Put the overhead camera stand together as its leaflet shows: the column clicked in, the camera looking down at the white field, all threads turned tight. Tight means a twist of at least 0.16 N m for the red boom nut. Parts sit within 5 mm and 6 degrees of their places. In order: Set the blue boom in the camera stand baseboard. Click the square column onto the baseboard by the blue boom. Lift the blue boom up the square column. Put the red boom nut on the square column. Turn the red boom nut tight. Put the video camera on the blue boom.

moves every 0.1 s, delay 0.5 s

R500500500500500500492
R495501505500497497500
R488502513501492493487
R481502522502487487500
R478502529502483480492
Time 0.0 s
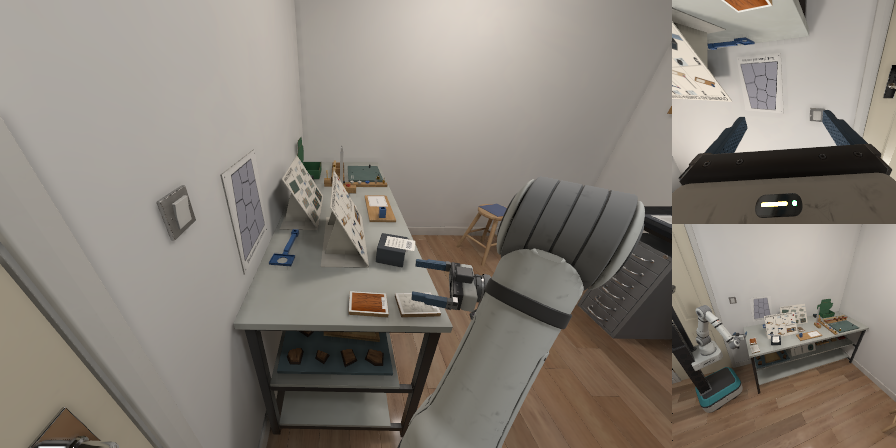C530 R549605368406507533467504406110e559531304 E480530

R475502532503482476500
R474503533505482475493
R473503533506483474500
R472505532506484474493
R470507531506485474500
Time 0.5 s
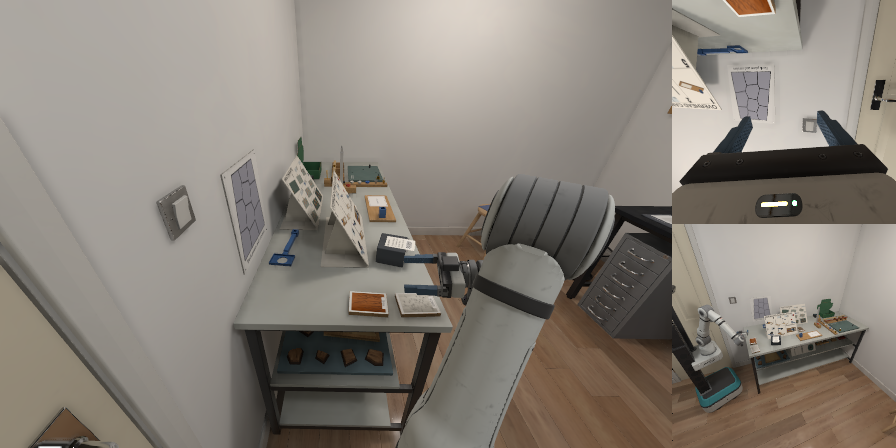C530 R542606377404525516486510401086e554532310 E480530

R468509531507486473492
R465510530509486473500
R463512529511486473493
R462514529512486474500
R459516528513485474496
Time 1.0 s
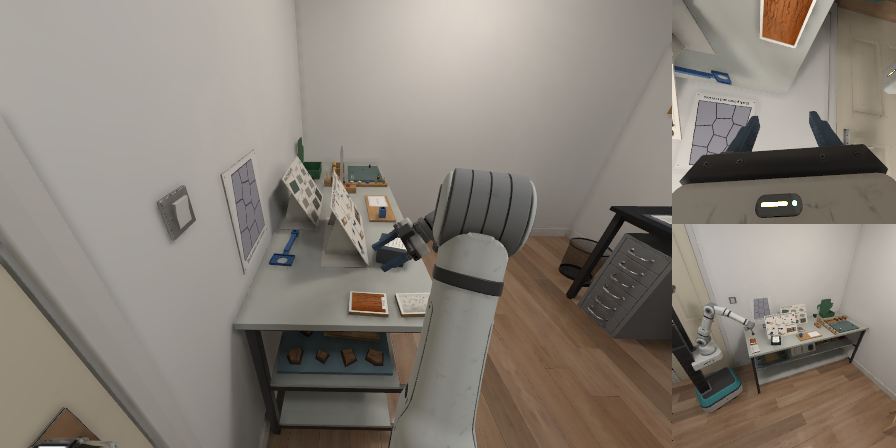C530 R528608393423563493522517404072e544532316 E480530

R457519528515484474500
R454520529517484475500
R452520531518483477500
R452522532518482479500
R452523534519482482500
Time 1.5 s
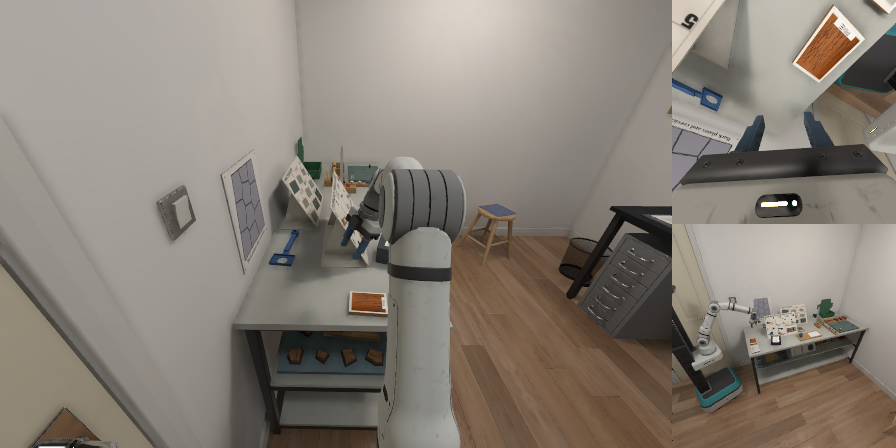C530 R506616410471596494559513420052e523534324 E480530

R452523535519482484500
R453522538519483487500
R455522542519483490500
R460521546518484492500
R464520549517486494500
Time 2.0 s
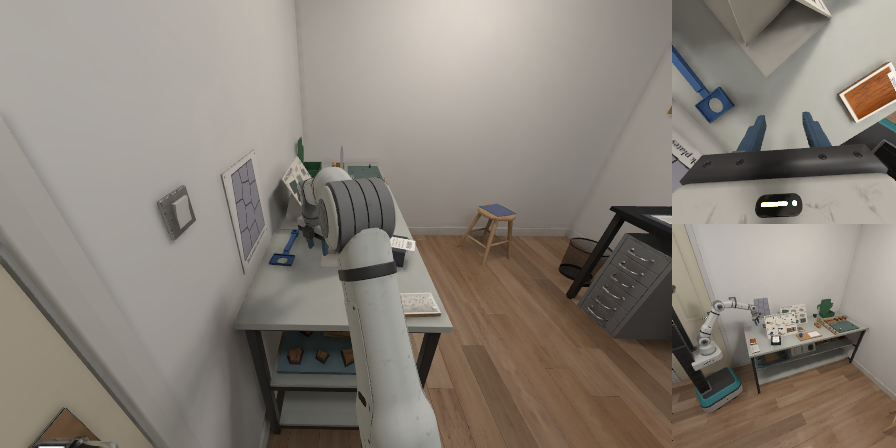C530 R480627428510597524585504448052e503541330 E480530

R473518545514490496500
R483515537511493498500
R491511526508495499500
R497508516505497500500
R501506508502499500500
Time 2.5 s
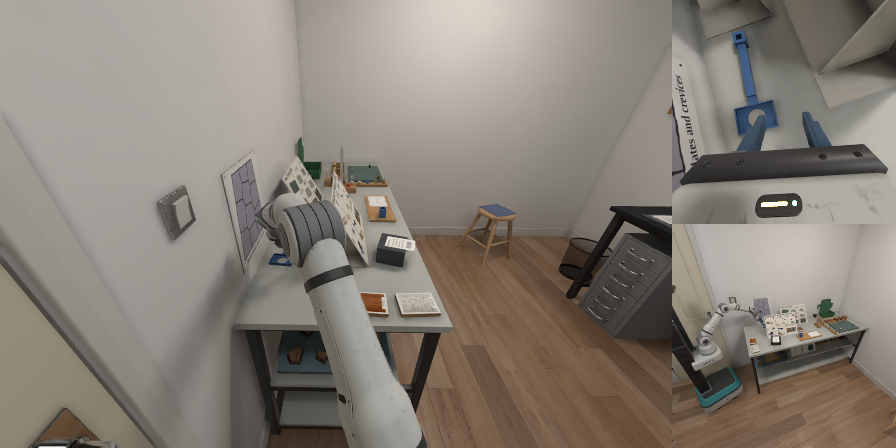C530 R456638451514580558597500477052e488556340 E480530

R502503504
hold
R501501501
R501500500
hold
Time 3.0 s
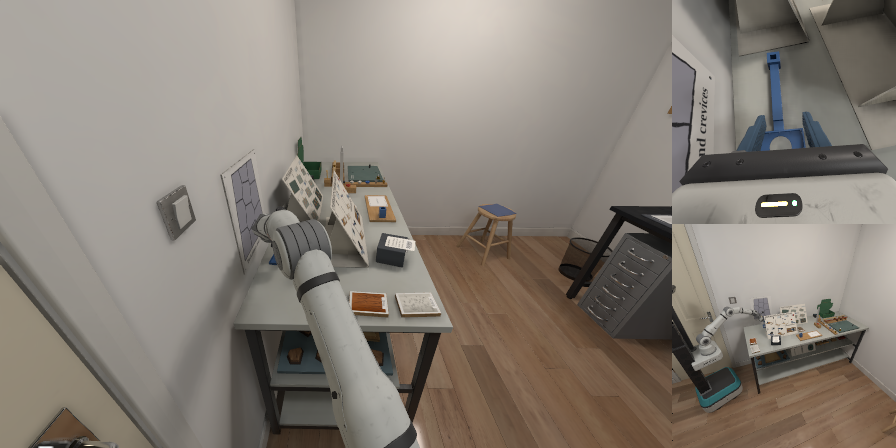C530 R450644464510572568599500485052e484567346 E480530

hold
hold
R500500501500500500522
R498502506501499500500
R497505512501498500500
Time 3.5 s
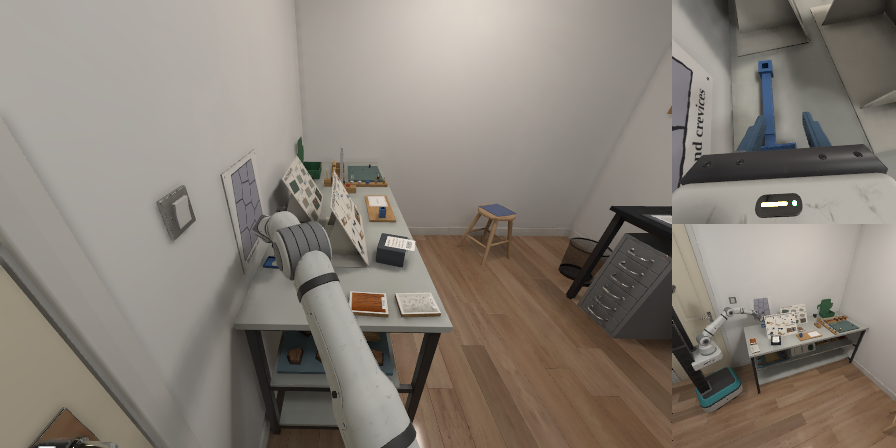C530 R450645464510572568599500485052e484568347 E480530

R496508514500497500500
R497511513500497500500
R497513511
R498515510500499500500
R499516508
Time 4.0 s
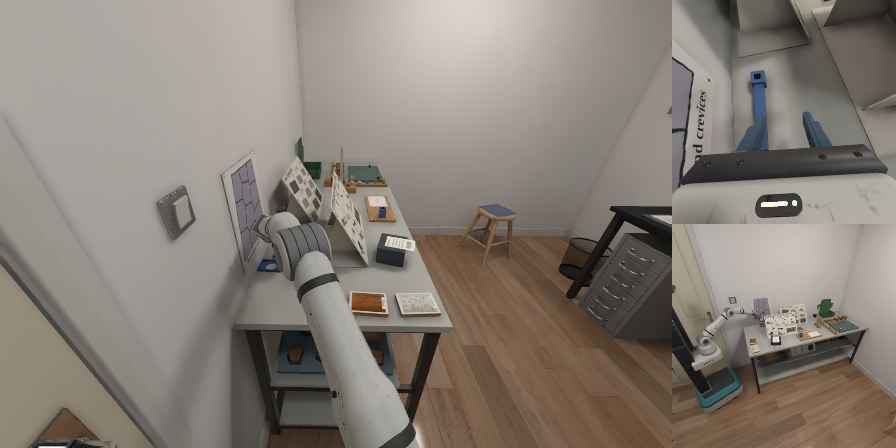C530 R449645466509572569599500486058e484569347 E480530

R499515507
R499512505
R501511503
R501512502
hold
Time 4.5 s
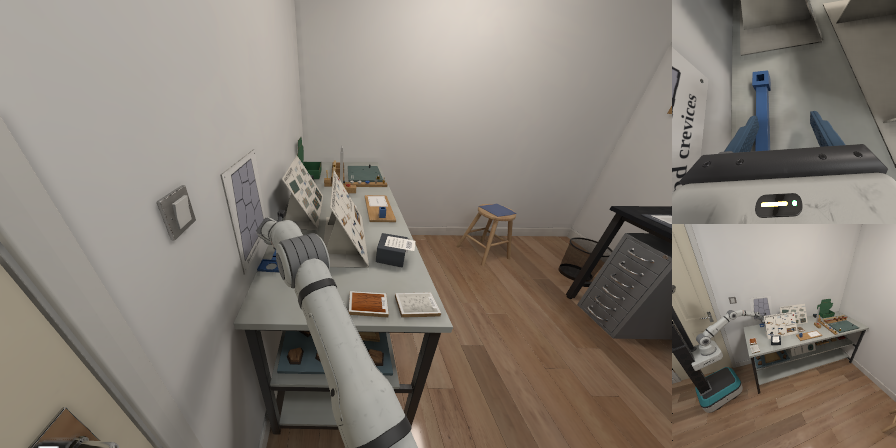C530 R448653473507572569599500490074e483580353 E480530

hold
R501503501
R501495501499500498526
R500492498499499498500
R498491493
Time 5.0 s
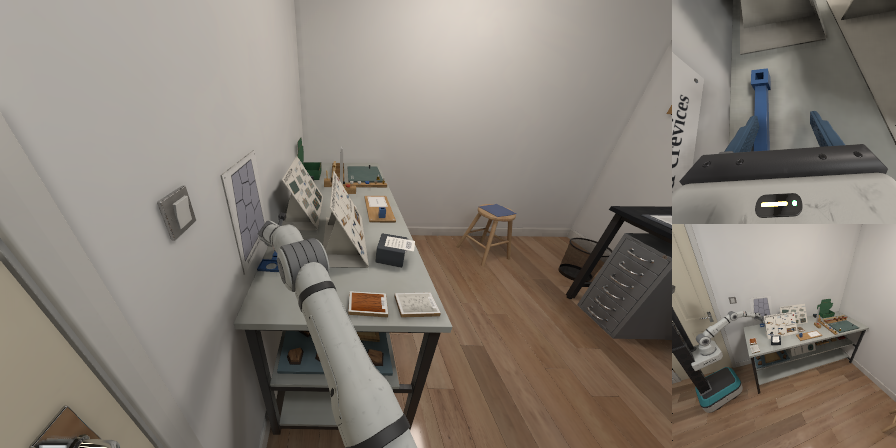C529 R447655475505571570599502490074e482582355 E480530

R496496491
R496499492
hold
hold
R500501499
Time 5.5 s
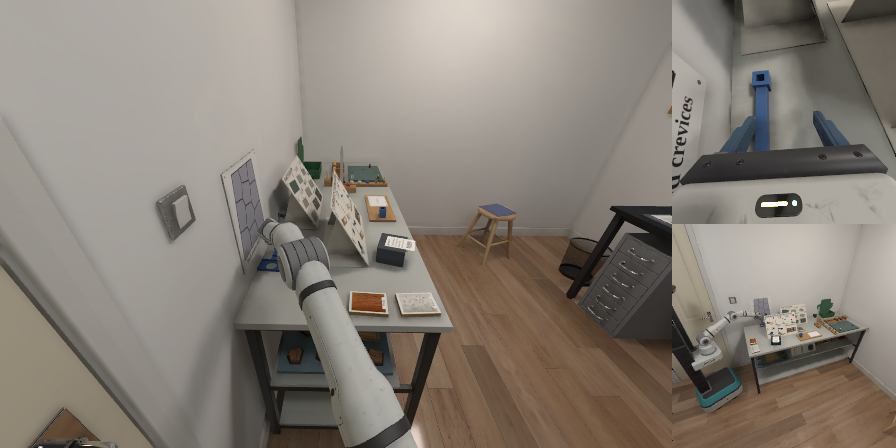C530 R447652473506572569600500491092e483580353 E480530

hold
hold
hold
R500506500500499500500
R500512500
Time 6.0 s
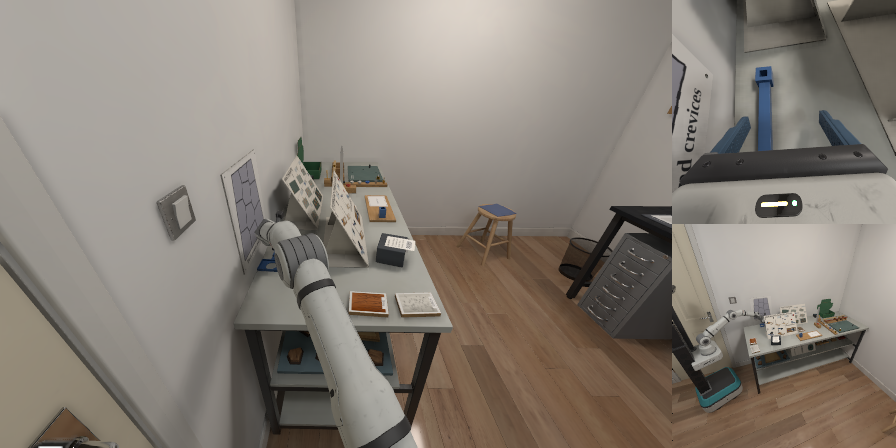C530 R446652471506572569600500491100e482578352 E480530

R500513500
R500510500
R500505499
hold
hold
hold
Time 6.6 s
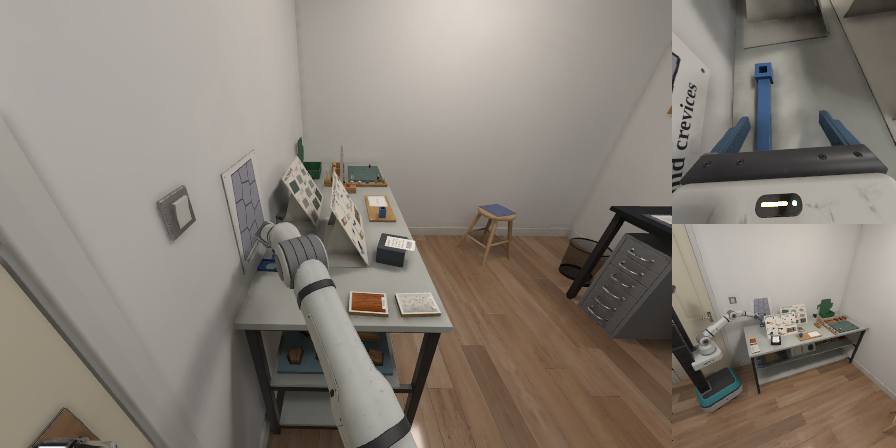C530 R446656471506572569600500492100e482579352 E480530

R500500500500500500460
R500499500500500500460
R500499500500500500460
R500499500500500500460
R501500500500500500460
R501500500500500500460
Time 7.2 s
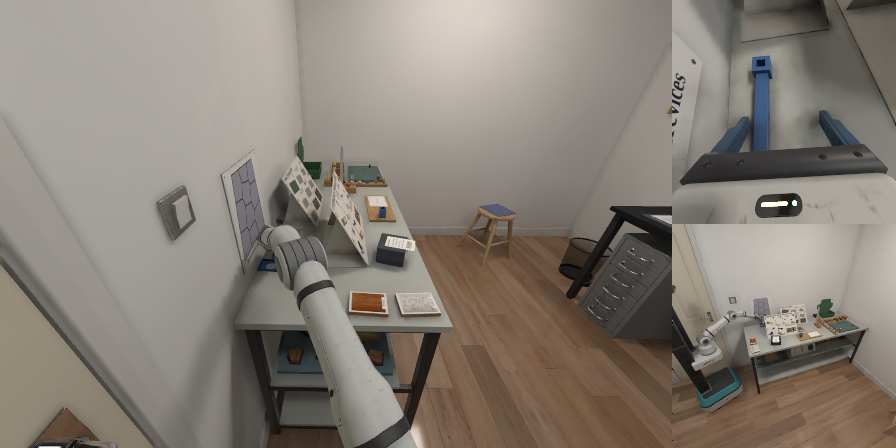C530 R446658471506572569600500492100e482580353 E480530

R500500500500500500460
R500500500500500500460
R500500500500500500460
R501500500500500500466
hold
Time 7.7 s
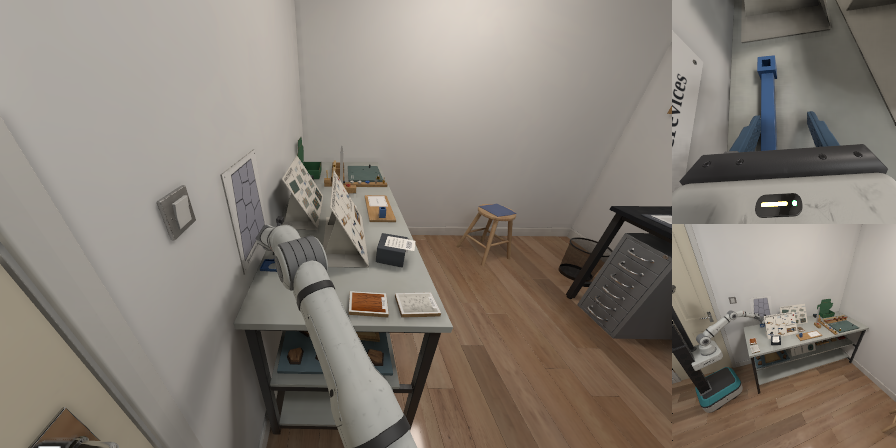C530 R446658471506572569600500492056e482580353 E480530

hold
hold
hold
R502489499
R505477499
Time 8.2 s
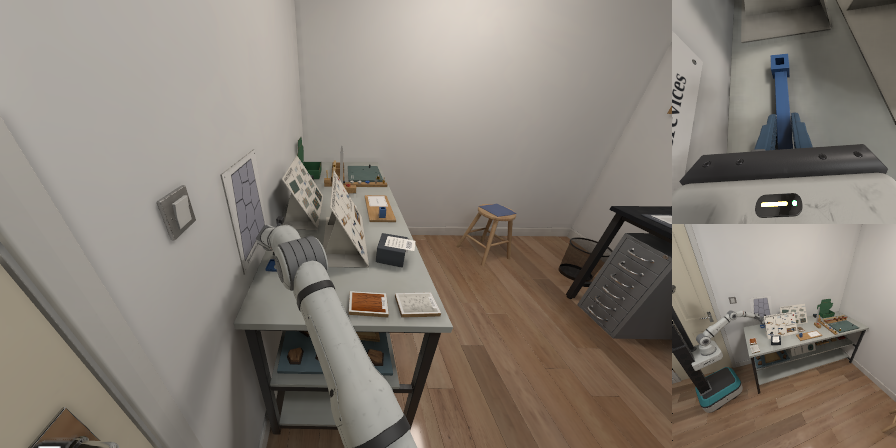C530 R446658471505572569600500492020e482580353 E480530

R508465497500499500500
R511462492500497500500
R516456481500494500500
R521452469500491500500
R523452462500490500500
R522456458500489500500
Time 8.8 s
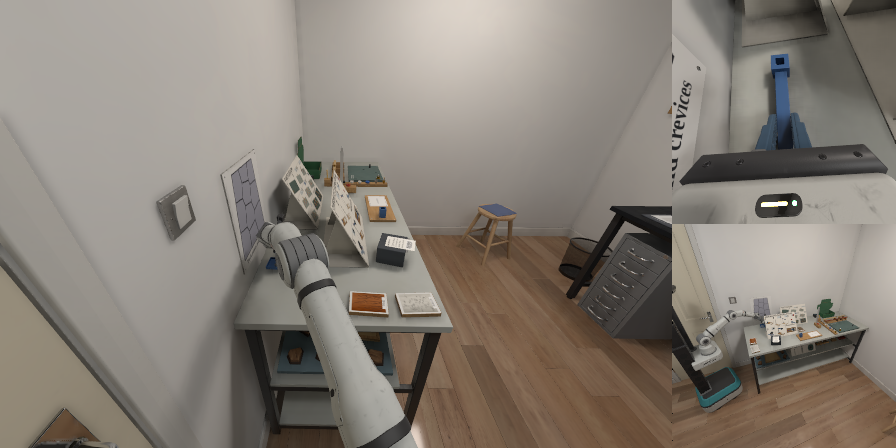C530 R447651471505572569600500492019e484575351 E480530

R523459456499488500500
R524460454499487500500
R524464454500487500500
R523468454500488499500
R524473455499488499500
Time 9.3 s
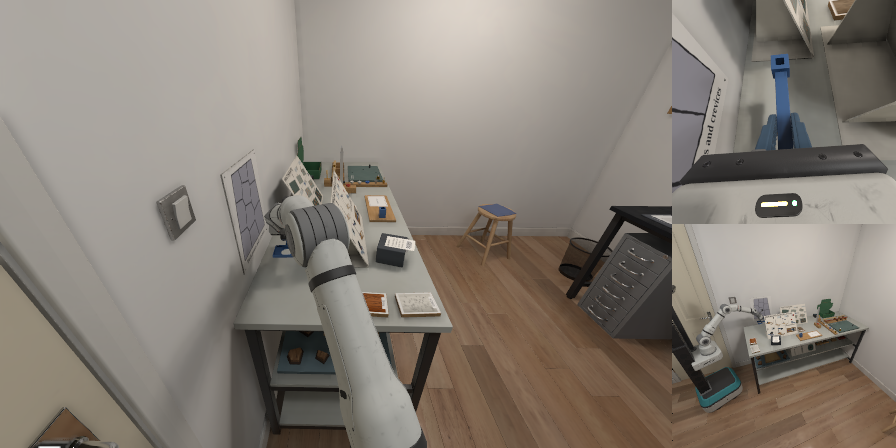C530 R457628457495572570600500507019e496547334 E480530

R524477455499488500500
R527483453500488500500
R529489450500488500500
R532499449500489500500
R534508449500489500500
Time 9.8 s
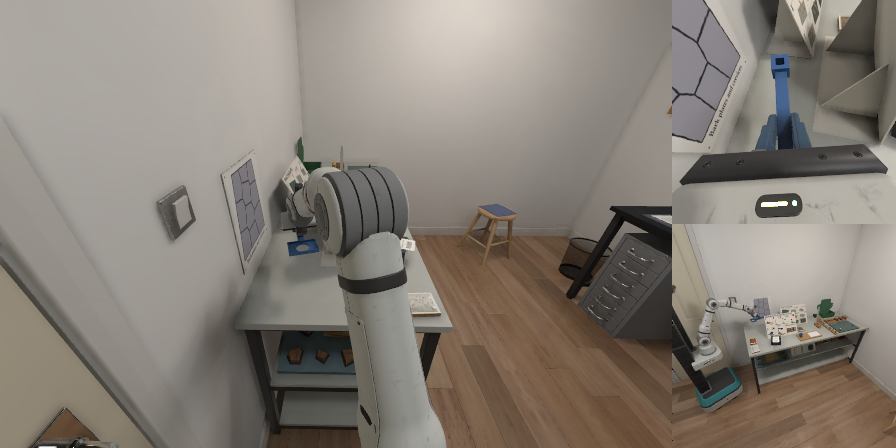C530 R470608432479572567595500530019e511528309 E480530

R533516452499490500500
R530520458499492500500
R524518469
R517512479
R509506489
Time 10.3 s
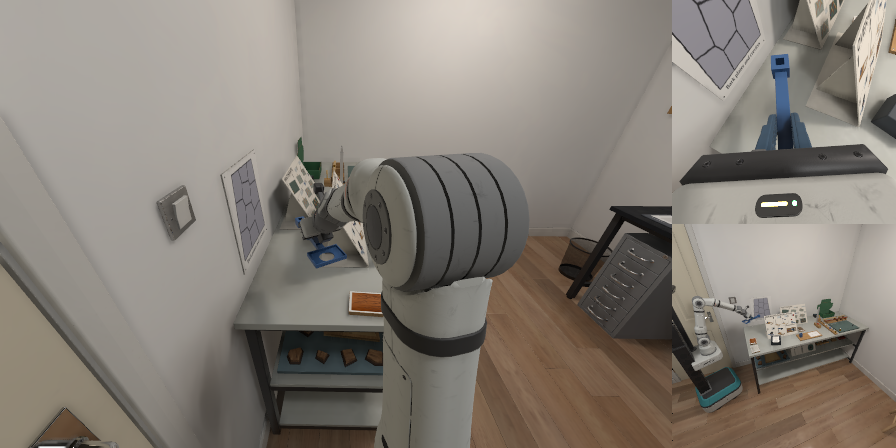C530 R486603406466572561587500549019e522520285 E480530

hold
hold
hold
hold
B500500497
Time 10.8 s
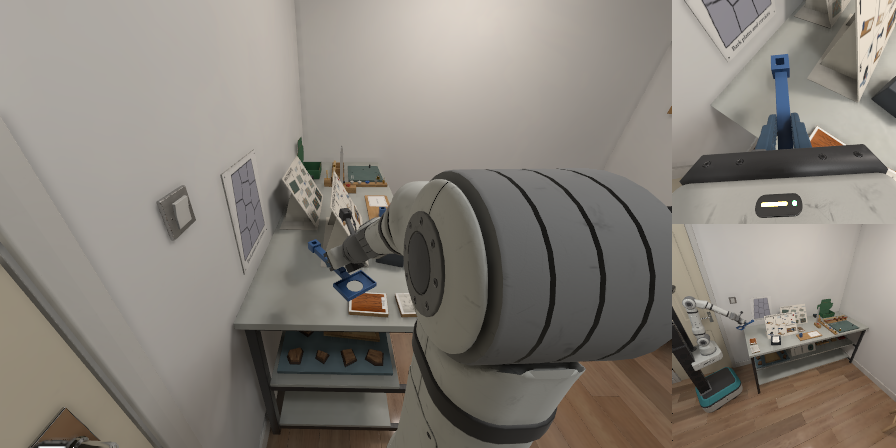C530 R499610388460572557582500557019e524519275 E480530

B501500492
B502500484
B502500474
B503500466
B503499459
R501500500 B504499450
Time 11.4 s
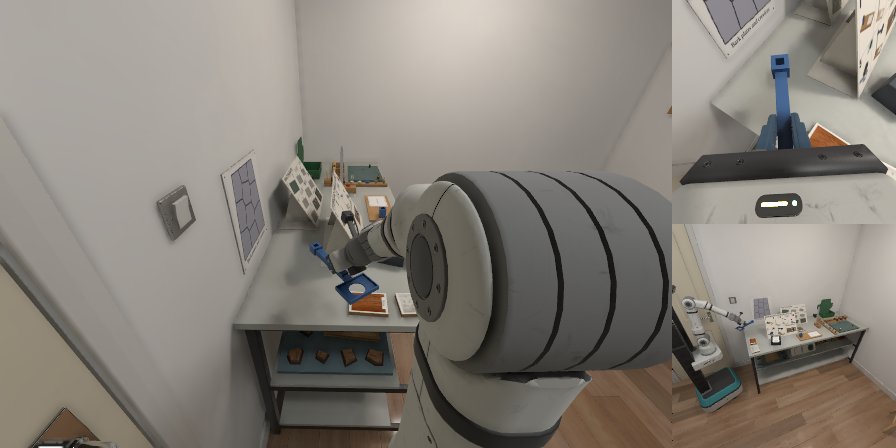C530 R499611388460572557582500557019e524519275 E480530

B505499442
B505499435
R500499500 B506499426
R501499500501500500500 B507498419
B507498413
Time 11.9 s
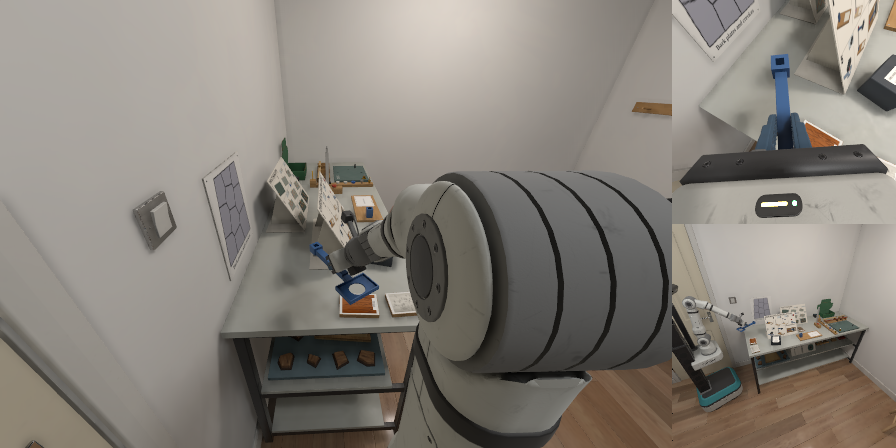C530 R499611388460572557582500557019e524519275 E480530

B507498407
B508496401
R502500501 B507496396
B507496392
B508493391
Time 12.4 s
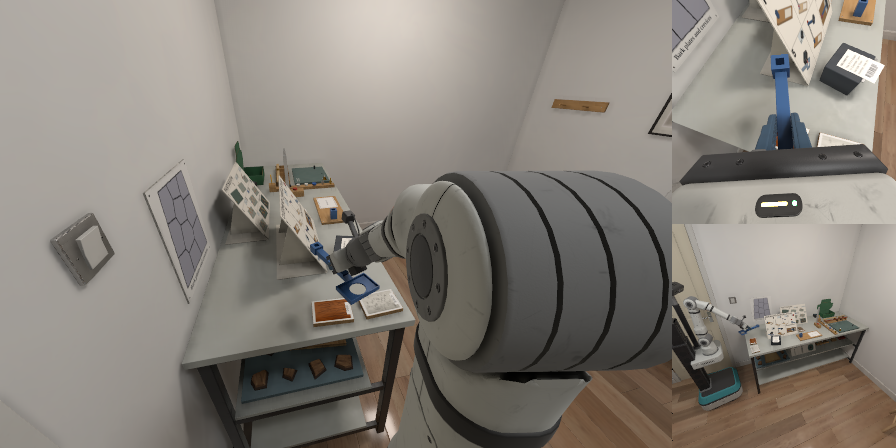C530 R499611388460572557582500557019e524519274 E480530

B508494390
B507495389
B510490392
B509492396
B508492395
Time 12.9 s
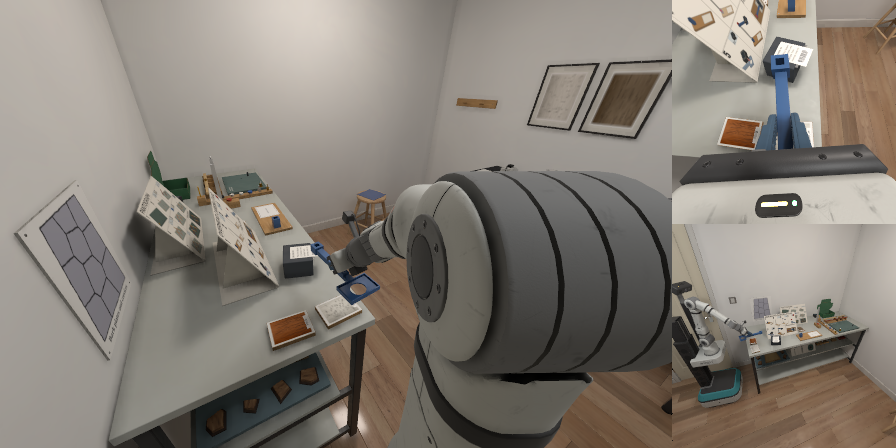C530 R500611388460572557582500557019e524519274 E480530

B512486402
B511489409
B510491407
B513485414
B511488419
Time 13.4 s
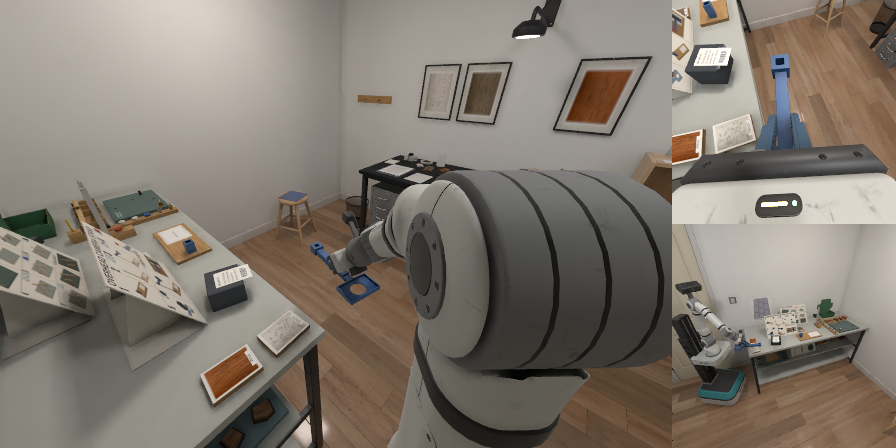C529 R500610388460572557582500557019e524519276 E480530

B509490415
B509485421
B507487421
B506487417
R500498499 B508483424
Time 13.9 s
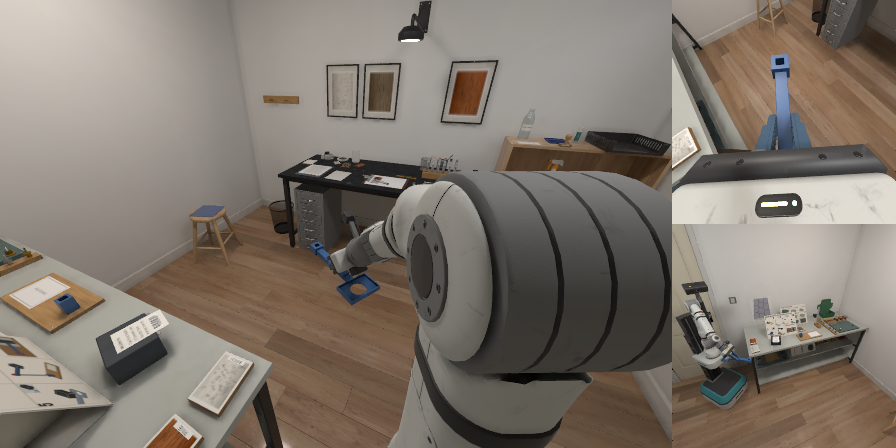C530 R500611388460572557582500557019e524519275 E480530

B506485430
B504485431
B506481443
B503482448
R498498497 B502482450
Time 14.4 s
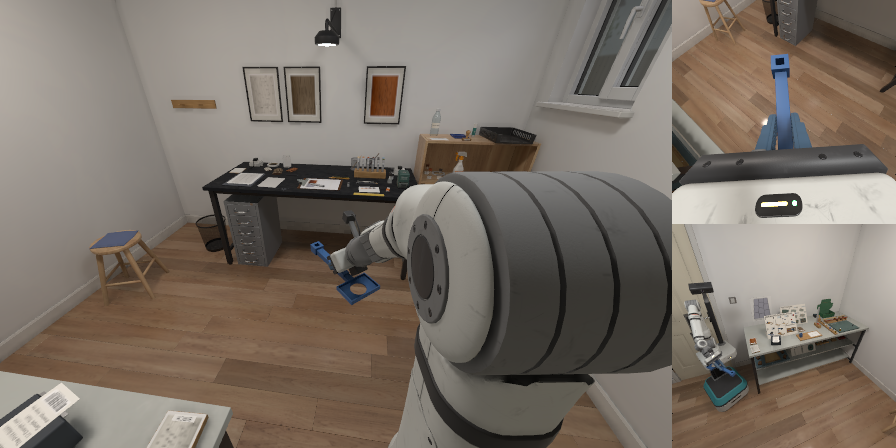C530 R500611388460572557582500557019e523519274 E480530

R500499499 B502480456
B500480462
B499480468
R500499499 B499478475
B497478481
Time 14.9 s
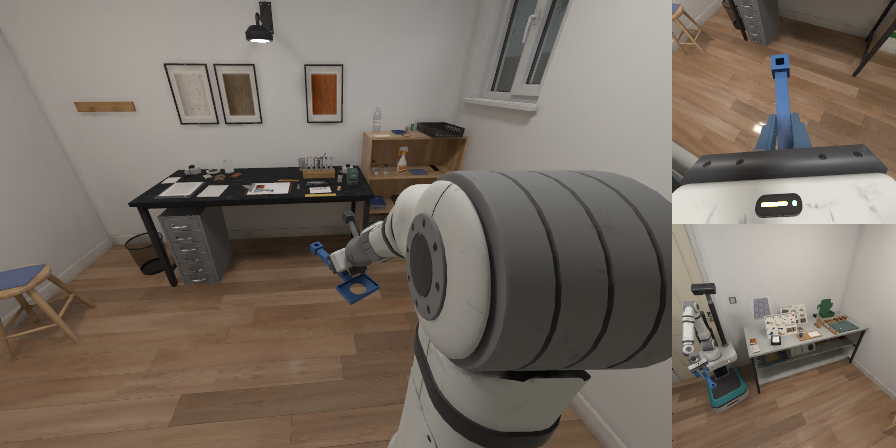C530 R500610388460572557582500557019e524519275 E480530

B496478488
hold
R500500500 B498478495
R499500500 B501478497
B504478503
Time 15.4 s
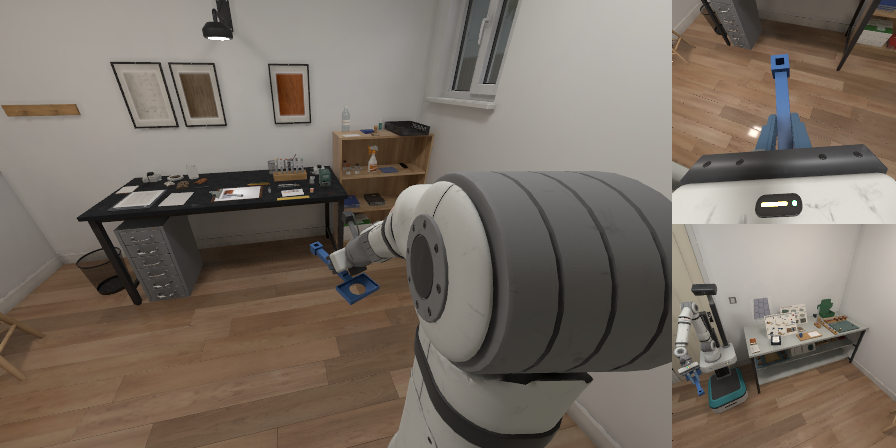C530 R499611388460572557582500557019e524519274 E480530

B506478510
B509478517
R499499500 B511478524
B514479529
B517479535
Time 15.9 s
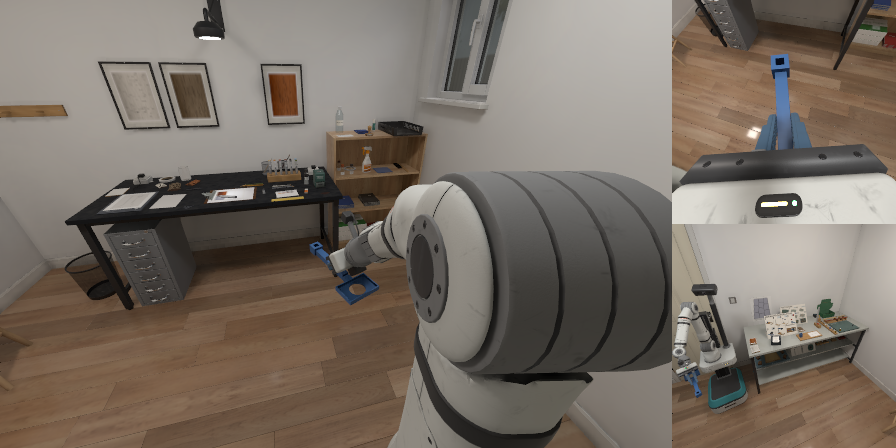C530 R499611388460572557582500557019e524519275 E480530

B519480542
B522481548
R499500500500499500500 B524482553
B527483556
B529484559
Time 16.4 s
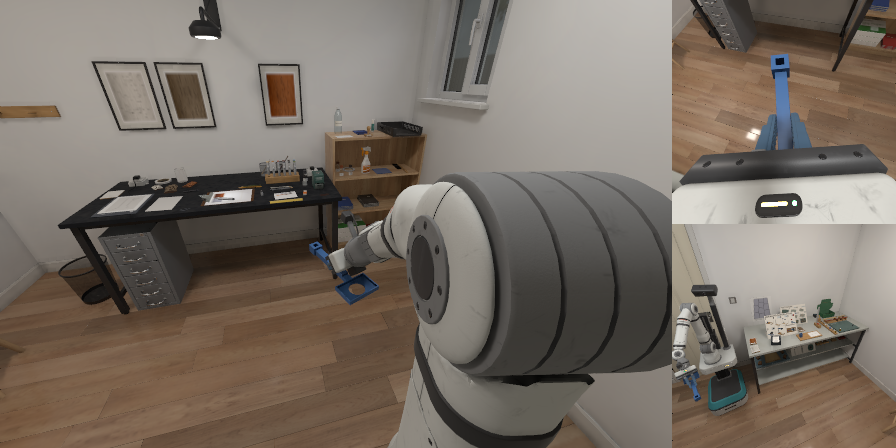C530 R499611388460572557582500557019e524519275 E480530

B531485562
B533486565
B535488566
B537489569
B539491571
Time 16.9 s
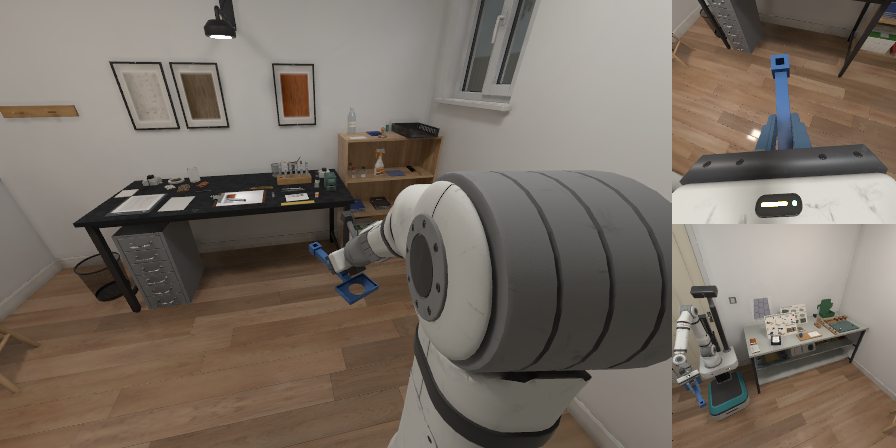C530 R499611388460572557582500558019e524519275 E480530

B541493572
R500499499 B543495573
B545496575
B546499577
B548501579
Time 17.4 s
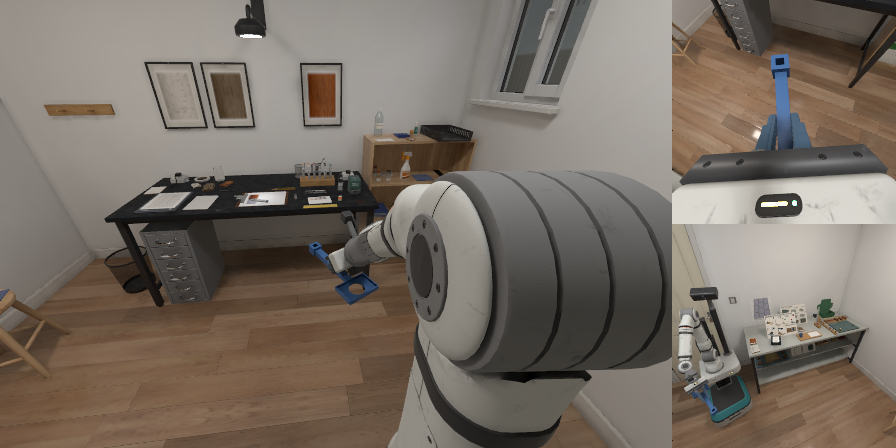C530 R499611388460572557582500558019e524519275 E480530

R499500500 B550503576
B552505572
B554506570
B556507567
B557508564
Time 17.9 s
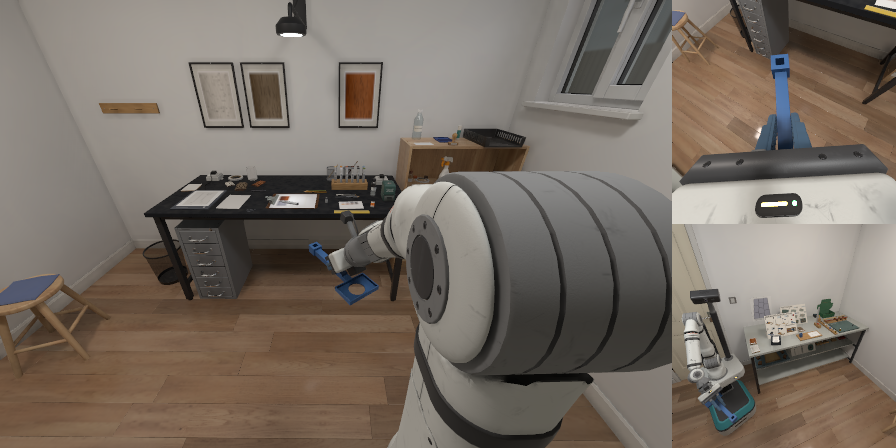C530 R499611388460572557582500558019e525519272 E480530

B557509562
B558510557
B559511552
B560511549
R500499500 B561512543
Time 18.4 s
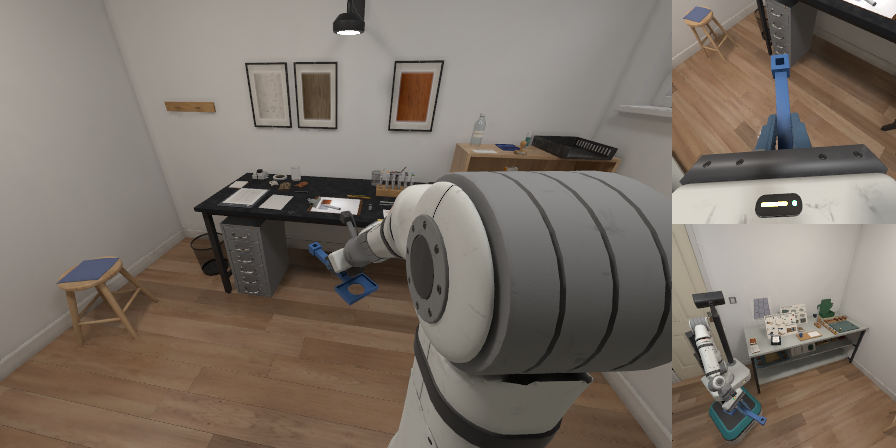C530 R498611388460572557582500558019e525519272 E480530

B560511538
B560511535
B562513534
B562512534
B563512536
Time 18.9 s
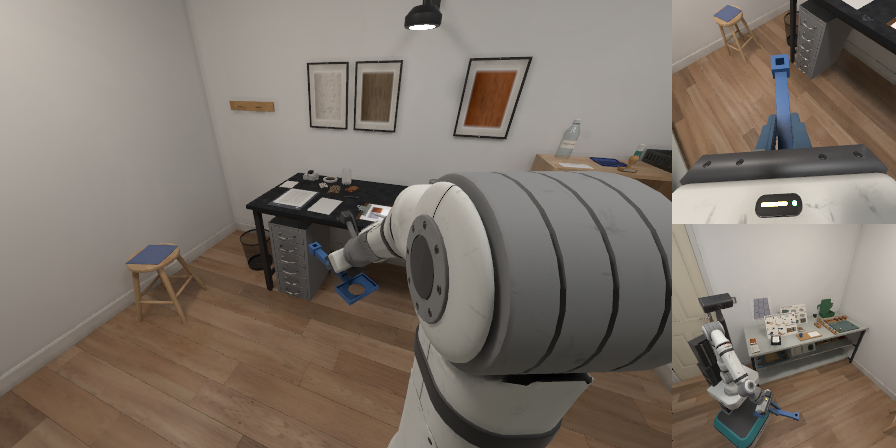C530 R499611388460572557582500558019e524519275 E480530

B563513537
B562513537
B562513539
B562514539
B561514539
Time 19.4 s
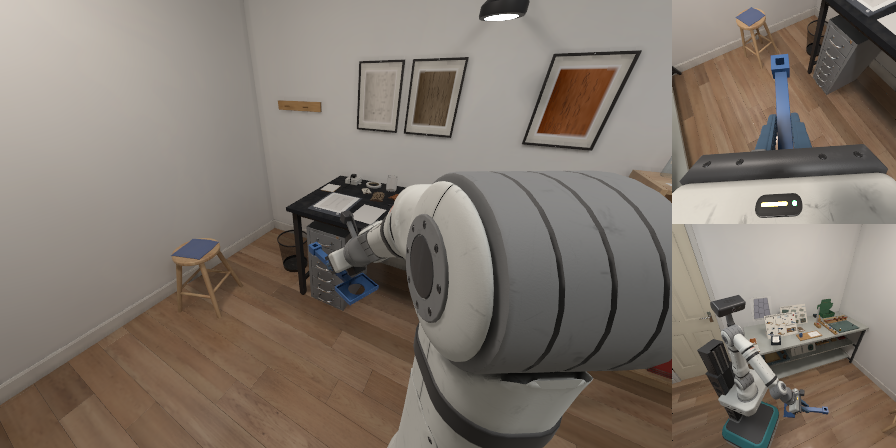C530 R498611388460572557582500558019e525519272 E480530

B559514539
B559515537
B557516537
B556516536
B554516534
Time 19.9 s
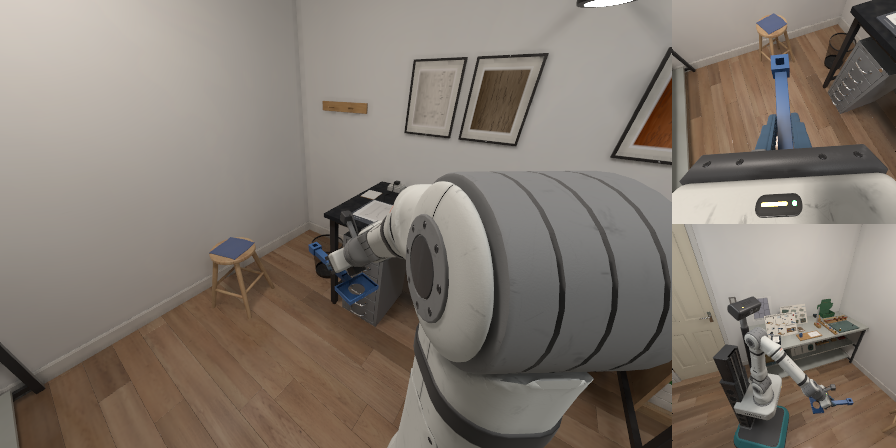C530 R498611388460572557582500558019e524519275 E480530

B553517532
B552517532
B550517530
B548518529
R501499499 B546518528
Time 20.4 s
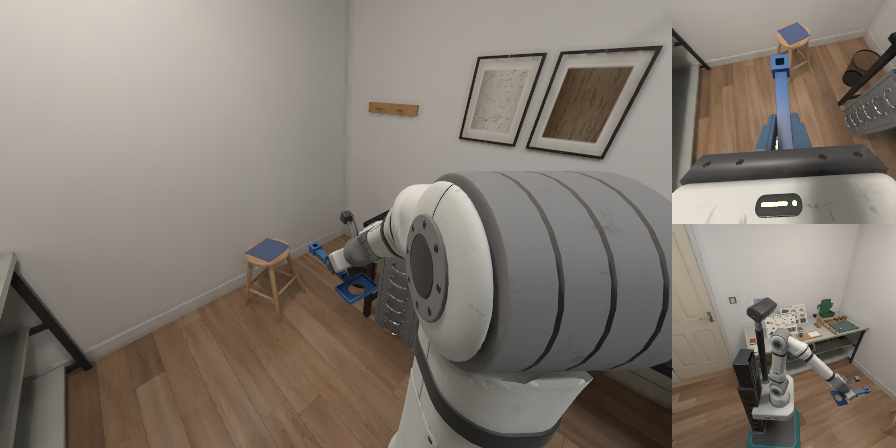C530 R498611388460572557582500558019e524519275 E480530

B544519527
B543519526
B540519523
B537520523
B535520520
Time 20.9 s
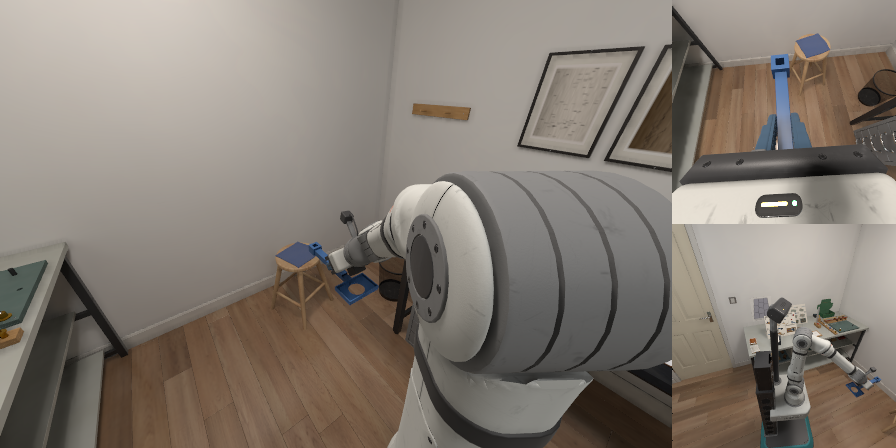C530 R499611388460572557582500558019e524519275 E480530

B533520517
B531520515
B529521513
B527521512
B524521510
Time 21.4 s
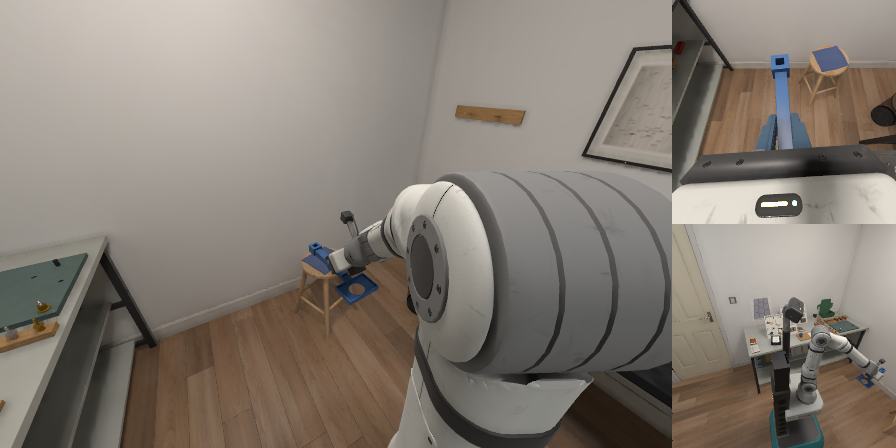C530 R499611388460572557582500558019e525519273 E480530

B521521507
B519521505
R500499500500501500500 B517521502
R501499500 B515522501
B513522498
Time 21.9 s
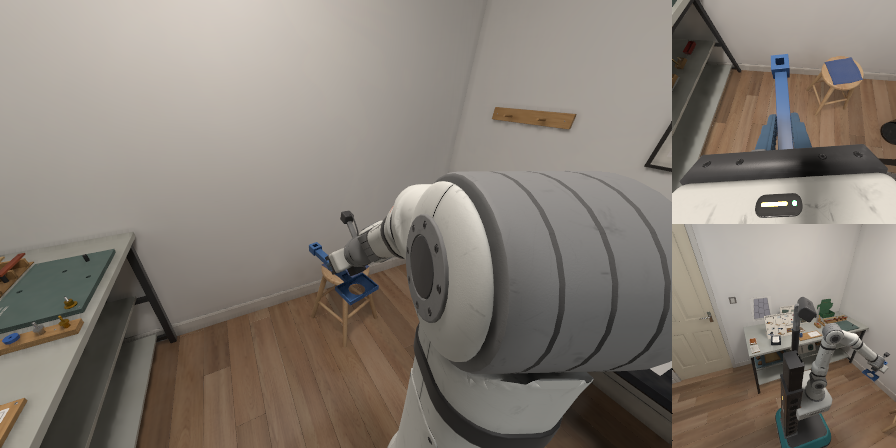C530 R499611388460572557582500558019e524519275 E480530

B511522495
B509522492
B506522491
B504522491
hold
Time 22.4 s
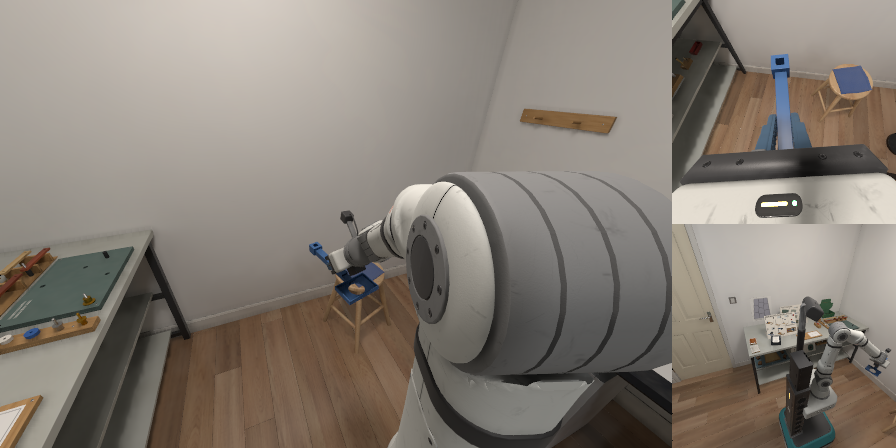C530 R499611388460572557582500557019e524519275 E480530

hold
hold
hold
hold
B500500500 E506501
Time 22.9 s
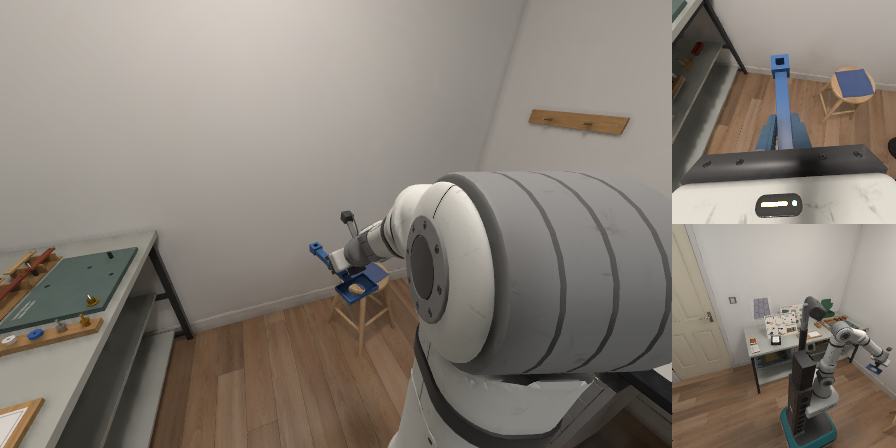C530 R499611388460572557582500557019e524519274 E480530

E526503
E556506
E590509
E618512
E637514
E642515
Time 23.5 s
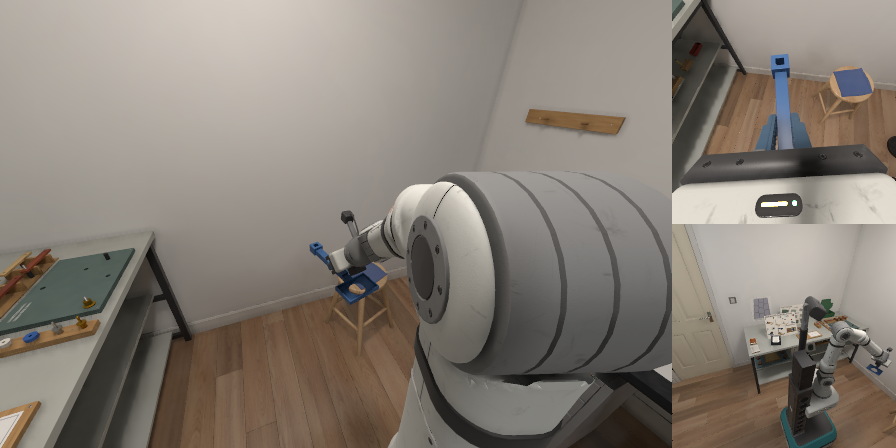C530 R500611388461572557582500557019e524519275 E480530

E634514
E614512
E583508
hold
hold
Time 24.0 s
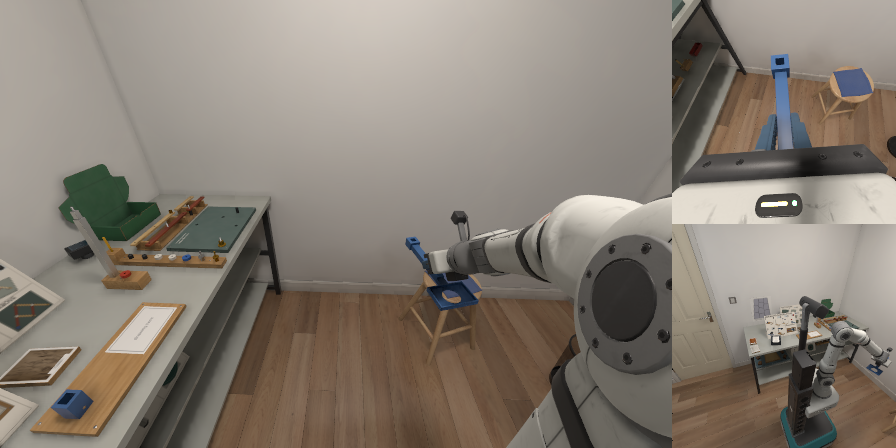C533 R585609364497572569600500505019e546518255 E512533

hold
hold
hold
hold
hold
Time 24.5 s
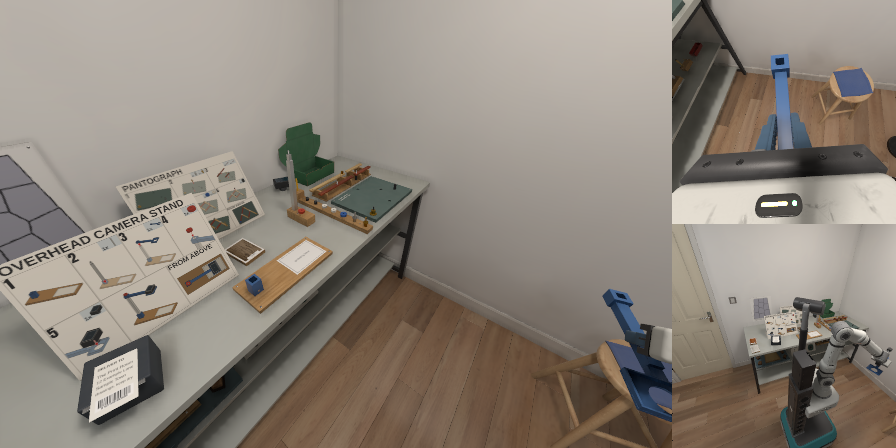C536 R641608308530572562590500457019e555516230 E541536

B501500501
B504500503
B510500508
B518500514
B524500521
B530500526
R499499500 B536501530
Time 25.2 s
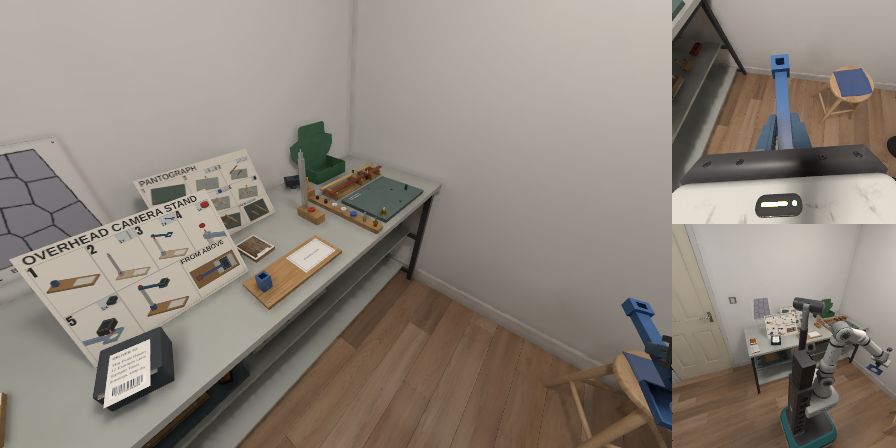C536 R643608305532572562589500455019e555516230 E542536

B541501534
B546501536
B549501541
R500500501 B552502545
B554502547
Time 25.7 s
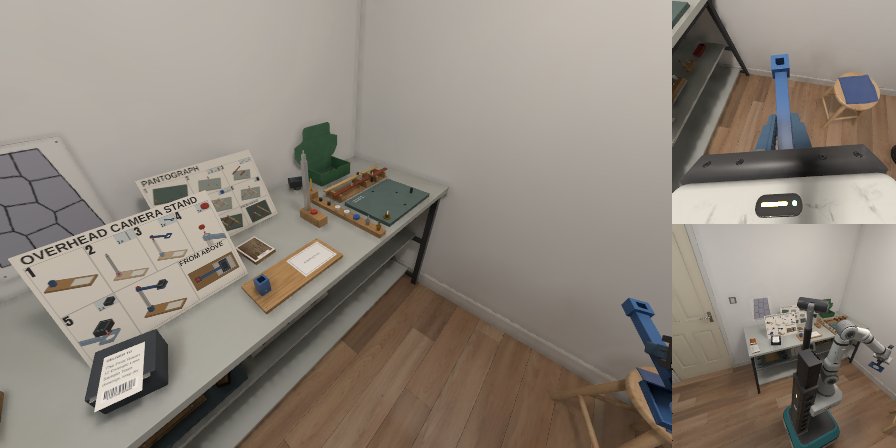C536 R643608305532572562589500455019e556516231 E542536

B555503548
B555504550
B555505549
B555506547
B552506543
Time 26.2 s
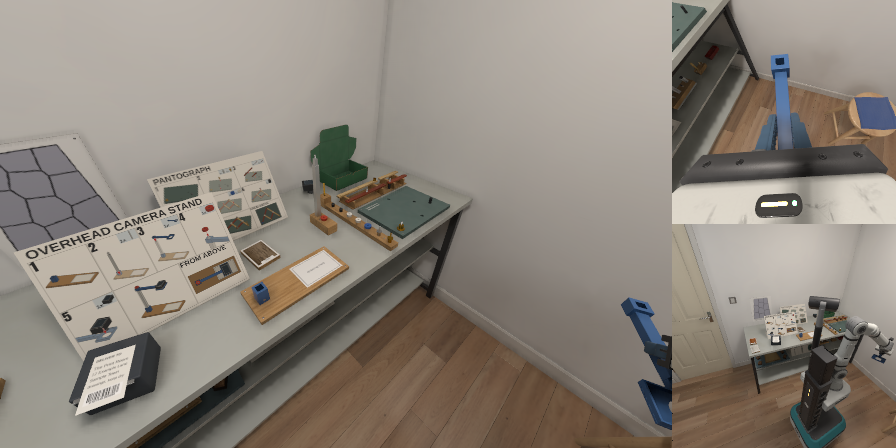C536 R643608305532572562589500455019e557516232 E542536

B548507537
B544507528
B540508522
B535508515
R500499498 B529509511
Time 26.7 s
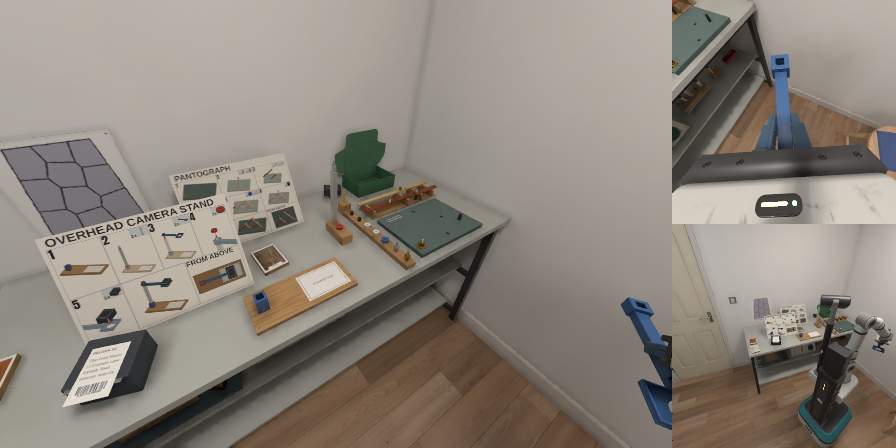C536 R642608305531572562589500455019e556516231 E542536

B523509507
B517509501
B511510496
hold
hold
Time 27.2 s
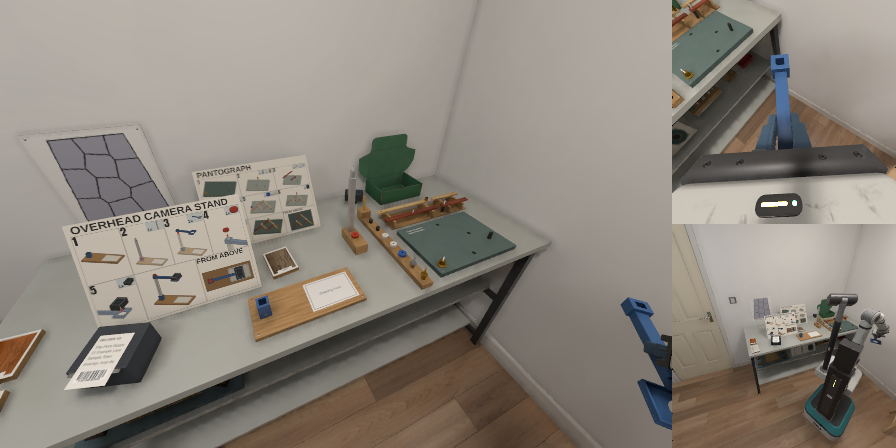C536 R642608305531572562589500455019e555516230 E542536

hold
R500499500
hold
hold
R489502504 B500500500
